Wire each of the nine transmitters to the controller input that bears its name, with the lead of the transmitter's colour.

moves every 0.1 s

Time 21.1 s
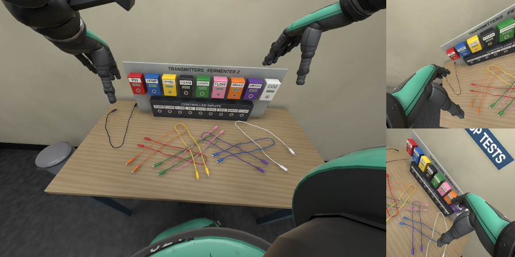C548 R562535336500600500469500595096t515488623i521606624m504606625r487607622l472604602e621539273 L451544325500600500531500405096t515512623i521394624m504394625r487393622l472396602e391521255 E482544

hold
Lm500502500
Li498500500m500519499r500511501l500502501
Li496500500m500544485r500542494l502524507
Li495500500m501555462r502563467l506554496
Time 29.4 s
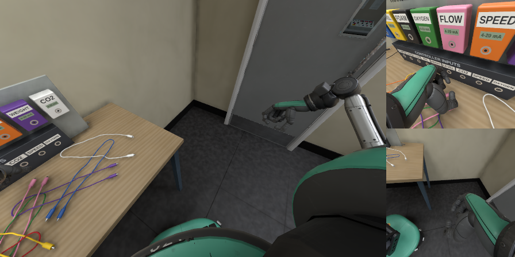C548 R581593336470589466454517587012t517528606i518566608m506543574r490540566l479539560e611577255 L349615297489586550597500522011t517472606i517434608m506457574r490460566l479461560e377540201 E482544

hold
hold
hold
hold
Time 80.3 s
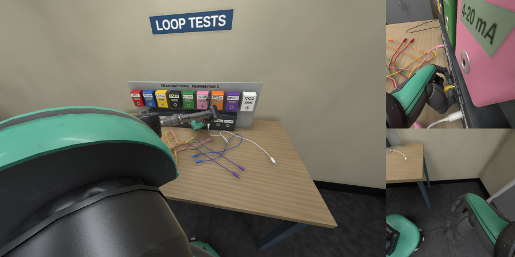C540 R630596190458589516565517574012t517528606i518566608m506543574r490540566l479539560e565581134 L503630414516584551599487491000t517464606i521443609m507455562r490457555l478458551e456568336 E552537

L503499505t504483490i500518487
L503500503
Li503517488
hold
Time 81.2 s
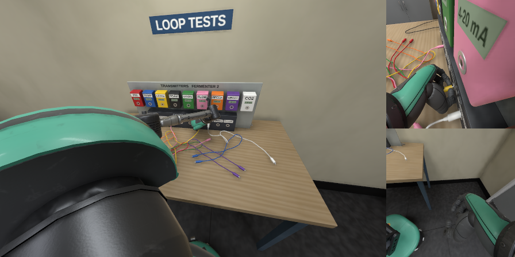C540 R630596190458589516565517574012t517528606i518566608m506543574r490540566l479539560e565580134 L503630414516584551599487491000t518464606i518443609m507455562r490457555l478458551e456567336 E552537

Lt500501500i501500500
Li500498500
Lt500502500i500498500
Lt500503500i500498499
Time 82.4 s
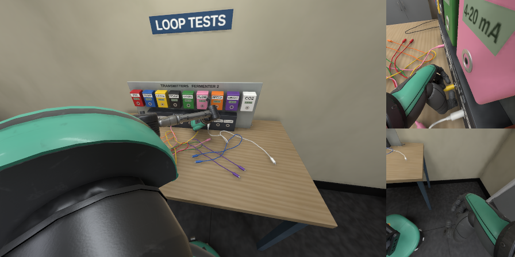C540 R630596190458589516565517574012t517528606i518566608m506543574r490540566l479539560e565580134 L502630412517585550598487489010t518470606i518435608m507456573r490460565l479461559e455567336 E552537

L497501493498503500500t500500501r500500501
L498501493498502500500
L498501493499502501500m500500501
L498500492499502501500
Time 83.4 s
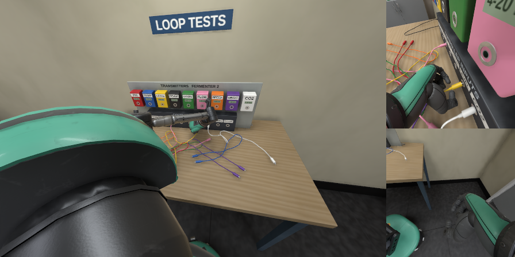C540 R630596190458589516565517574012t517528606i518566608m506543574r490540566l479539560e565580134 L501631407519587546598486484010t518470607i518435608m507456574r490460566l478461559e450566335 E552537

Lt500495500i501505500
hold
Li500505500
Li500505500
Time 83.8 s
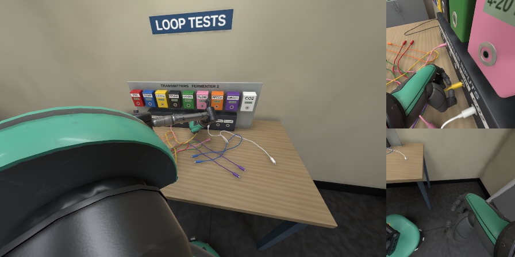C540 R630596190458589516565517574012t517528606i518566608m506543574r490540566l479539560e565581134 L501631407519587546598487484002t518466607i518440608m507456574r490460566l478461559e450566335 E552537

Li500505500
Lt500499500i501505500
Lt500498500i501505500
Lt500499500i500500499
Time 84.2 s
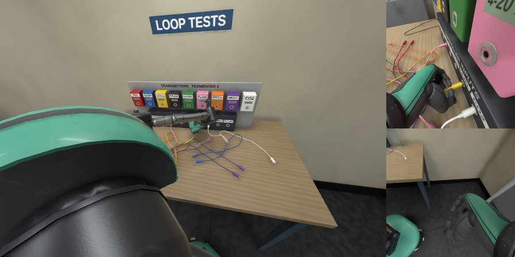C540 R630596190458589516565517574012t517528606i518566608m506543574r490540566l479539560e565581134 L501631407519587546598486484000t517465607i519444609m507456574r490460566l478461559e450566335 E552537

Lt501496497i501505497m500500499r500500499l501500499
Lt501490493i502510493m500500497r500500497l501499497
Lt502485490i503515490
Lm500500497r500500497l501500497
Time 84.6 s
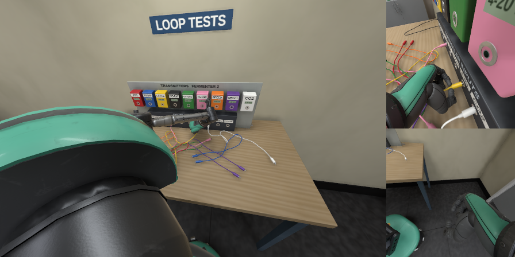C540 R630596190458589516565517574012t517528606i518566608m506543574r490540566l479539560e565581134 L501631407519587546598487484000t518465606i519444608m507456572r490460563l479460557e450566335 E552537

Lt502486492i503515491m500500497r500500497l500500498
Lt501491495i502510494m500500497l500500498
Lt501492496i502509495m500500497r500500497l500500498
Lm500500497l500499498
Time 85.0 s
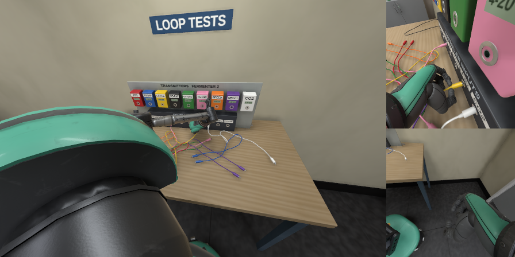C540 R630596190458589516565517574012t517528606i518566608m506543574r490540566l479539560e565581134 L501631407519587546598487484000t518465606i520444609m507456568r491460560l479461554e450566335 E552537

Lt501490495i501511494m500500497r500499497l500499498
L500499501t501490494i501511493m500500497l500499498
L501499503t501489494i501512492m500500497l500499498
L502498505t501489494i499510494m500499498r499499499
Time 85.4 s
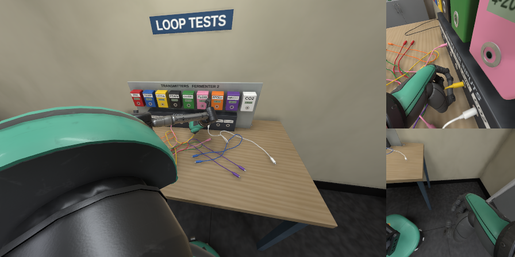C540 R630596190458589516565517574012t517528606i518566608m506543574r490540566l479539560e565581134 L501631407519587546598487484000t517460604i521450605m507456564r491459557l478459552e450566336 E552537

L504498507t502489495i499509496m500499499l500499499e505497503
L503498507t503487493i501512493r499499499
L503498507t504485491i503514491r500499499
L503499506t504484490i503515490r500498499
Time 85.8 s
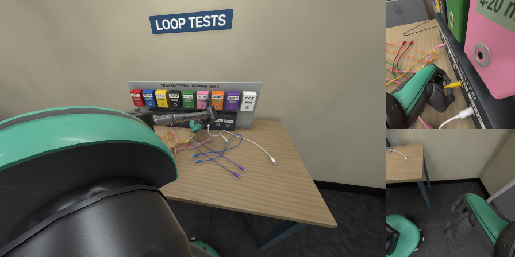C540 R630596190458589516565517574012t517528606i518566608m506543574r490540566l479539560e565580134 L502631409519587546598487484000t516459605i520450607m507455562r490458556l478458551e451565336 E552537

L503500505
L503500505i503515489
L504498504t504483489
L503497504i503516488
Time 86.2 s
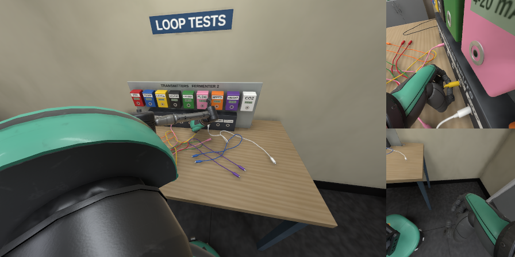C540 R630596190458589516565517574012t517528606i518566608m506543574r490540566l479539560e565580134 L502631409519587546598487484000t516459606i520450607m507455562r490457556l478458551e452565336 E552537

L502495504
L501495504
L500495505
L500496505
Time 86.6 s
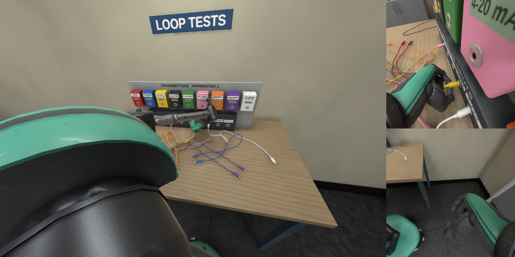C540 R630596190458589516565517574012t517528606i518566608m506543574r490540566l479539560e565580134 L502631409519587545598487484000t516459606i520450607m507455562r490457556l478458551e452565336 E552537

L500498505
L500499505
hold
L501498504
Lm500500501
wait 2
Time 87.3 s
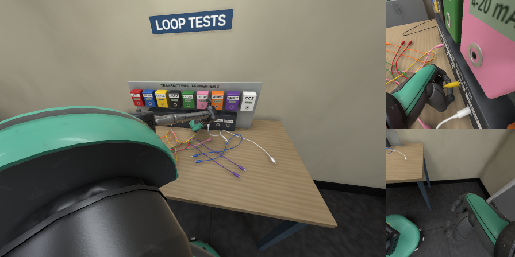C540 R630596190458589516565517574012t517528606i518566608m506543574r490540566l479539560e565580134 L502631410519587546598487484000t516459606i520450607m506455562r490457556l478458551e452565336 E552537

L500499501
L500500498
L500500498t504489493i502509492m500501503r500501502l500501501
Lt502501499i499496498m500501506r500501504l501501503
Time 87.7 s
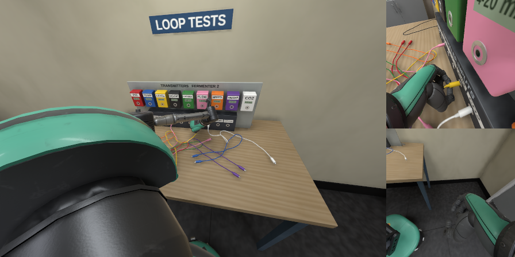C540 R630596190458589516565517574012t517528606i518566608m506543574r490540566l479539560e565580134 L502631408520587546598486484000t516459606i520450607m506455563r490457557l478459551e451565336 E552537

Lt502510501i498487500m500501510r500504507l501502507
Lt502512502i498486501m500501507r500502507l500501504
Lt501510502i499489501m500500505r500501505
Lt500504500i500496501m500500505r500499503l500500502
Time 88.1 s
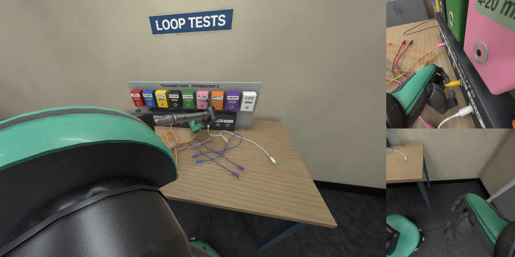C540 R630596190458589516565517574012t517528606i518566608m506543574r490540566l479539560e565580134 L502631408520587546598486484010t518470607i518435608m507456570r490460565l478460556e451565336 E552537

Lm499500508r500500502
L499499502i500501500m499500508
L498492498l500500501
L497485493
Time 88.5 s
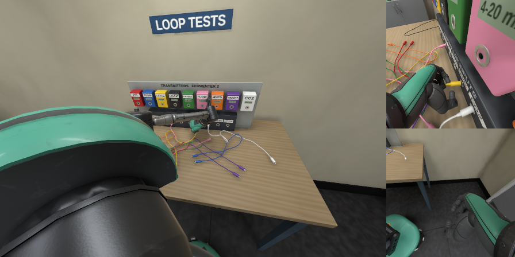C540 R630596190458589516565517574012t517528606i518566608m506543574r490540566l479539560e565580134 L502630408519587546598487484010t518471607i518435608m506457578r490460566l478460558e450565336 E552537

L496482490m500500502
L495483487m500500499
L495482487
L496483488t499503500i499498500m500501498l501501501
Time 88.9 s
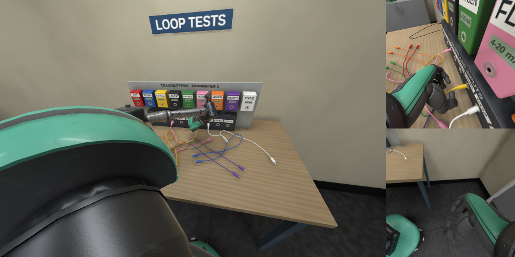C540 R630596190458589516565517574012t517528606i518566608m506543574r490540566l479539560e565580134 L500622402520587546598486484010t518471607i518435608m506457578r490460566l478460559e445561336 E552537

L498489493t499508500i499492500m500500498
Lt497512501i498487500
L500500500t498514507i498484508m500500498
Lt498513509m500500498
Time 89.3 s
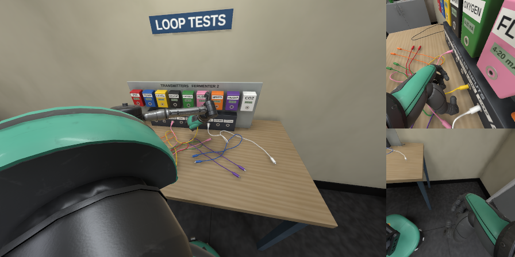C540 R630596190458589516565517574012t517528606i518566608m506543574r490540566l479539560e565580134 L499620401519587546598486484032t515485611i515419613m506457575r490460566l479461560e443559336 E552537

Li499494506
Lt499504503
hold
L500498500t501500500
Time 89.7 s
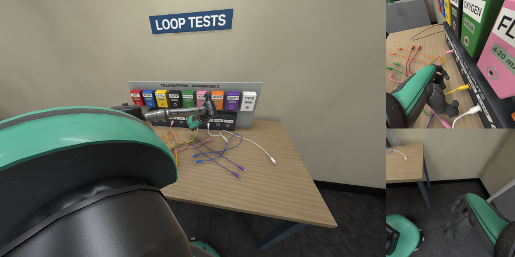C540 R630596190458589516565517574012t517528606i518566608m506543574r490540566l479539560e565580134 L499620401519587546598486484039t514491616i515416617m506457574r490460566l479461560e443559336 E552537

L500490500
L500481500
L500476500
L500477500
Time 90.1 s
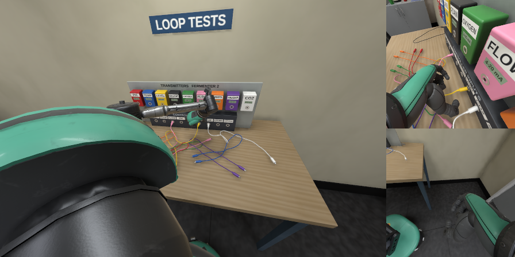C540 R630596190458589516565517574012t517528606i518566608m506543574r490540566l479539560e565580134 L499612401519587546598486484039t515491616i515416617m506457574r490460566l479461560e442557336 E552537

L499485500
hold
hold
hold
L499498498t500494492i501505492
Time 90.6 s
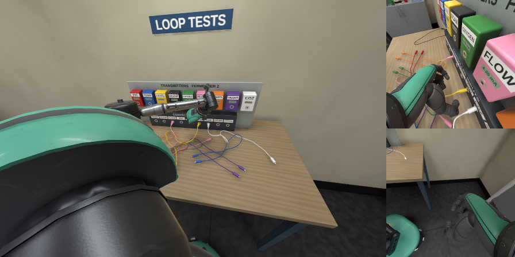C540 R630596190458589516565517574012t517528606i518566608m506543574r490540566l479539560e565580134 L499610401519587546598486484039t515490615i515416616m506457574r490460566l479461560e441556336 E552537

L497500498t501489491i502511491
L498514506501500500500t502489492i502511493
L501529517t501491497i501510498
L503534520t501490499i500505500
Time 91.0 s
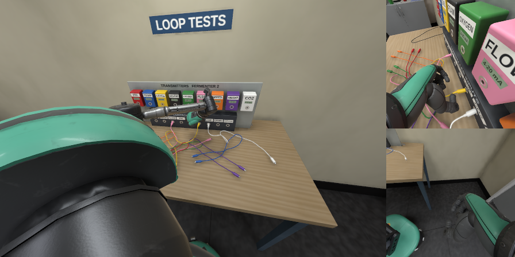C540 R630596190458589516565517574012t517528606i518566608m506543574r490540566l479539560e565580134 L499617405519587546598487484019t517477606i517430608m506457574r490460566l479461560e443558336 E552537

L504529518501499499500i501505500
L503522513t500499500i500502499
L503515509t500500498i501508497m500500498r500500498l500499498e510505501
L501507504t500502500i500503500m500499500r500499500l500499500
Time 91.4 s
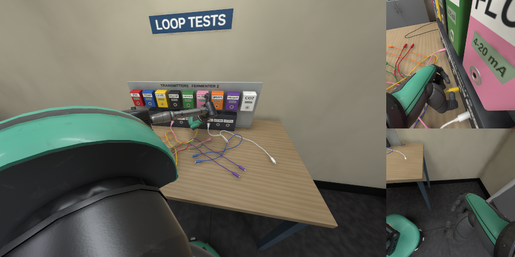C540 R630596190458589516565517574012t517528606i518566608m506543574r490540566l479539560e565580134 L500626410520586547598486485011t517473606i518436606m506457573r490460565l479461559e449563336 E552537

L500502501t501498500r500500501
L500500500t501495499i501503499m501500500r500500499l500501500
Lt500499500i500500501m500500501r500501500l500501500
Lt500498499i500503499r500500499
